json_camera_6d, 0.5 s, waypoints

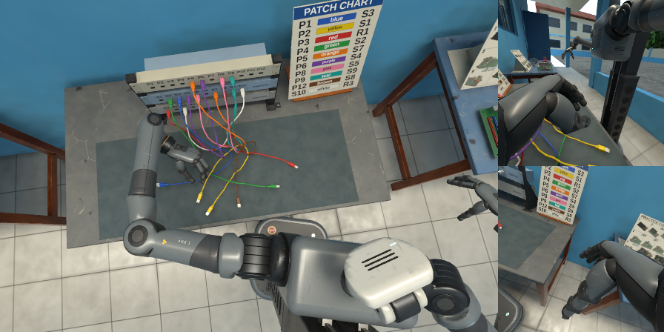R 681 108 968, -30 24 92, -6 -97 23, 96, tips 17 -13 122, 29 106 123, 6 107 125, -18 107 121. L -178 44 1014, 26 82 51, -95 14 27, 20, tips 17 -28 124, 25 -65 125, 6 -65 125, -13 -40 66. Base. Camera 1196, 0 -21 -98
{"right": {"position": [0.681, 0.108, 0.968], "rotation": [-0.953, -0.014, -0.301, -0.059, -0.971, 0.231], "gripper": 0.096, "thumb": [0.017, -0.013, 0.122], "index": [0.029, 0.106, 0.123], "middle": [0.006, 0.107, 0.125], "ring": [-0.018, 0.107, 0.121]}, "left": {"position": [-0.178, 0.044, 1.014], "rotation": [-0.148, 0.556, -0.818, -0.955, 0.136, 0.265], "gripper": 0.020, "thumb": [0.017, -0.028, 0.124], "index": [0.025, -0.065, 0.125], "middle": [0.006, -0.065, 0.125], "ring": [-0.013, -0.040, 0.066]}, "base": [0.000, 0.000, 0.000]}

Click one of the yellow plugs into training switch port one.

{"right": {"position": [0.681, 0.108, 0.968], "rotation": [-0.953, -0.015, -0.302, -0.059, -0.971, 0.232], "gripper": 0.096, "thumb": [0.017, -0.013, 0.122], "index": [0.029, 0.106, 0.124], "middle": [0.006, 0.107, 0.125], "ring": [-0.018, 0.107, 0.121]}, "left": {"position": [-0.179, 0.070, 1.103], "rotation": [-0.554, 0.399, -0.731, -0.818, -0.427, 0.386], "gripper": 0.020, "thumb": [0.017, -0.028, 0.123], "index": [0.025, -0.065, 0.125], "middle": [0.006, -0.065, 0.125], "ring": [-0.013, -0.040, 0.067]}, "base": [0.000, 0.000, 0.000]}
